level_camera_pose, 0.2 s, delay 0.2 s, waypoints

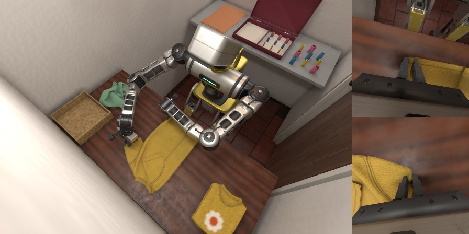R -240 975 396, -14 98 -16, -77 0 63, 13. L 14 974 581, 19 95 24, 77 1 -63, 12. Base. Camera 1811, 3 86 51, 100 -3 0
R440744349486598484423500563013 L503744395519595524577501437012 B500500500

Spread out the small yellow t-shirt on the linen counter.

R440744349486598484422500563006 L504744394519595523578500437005
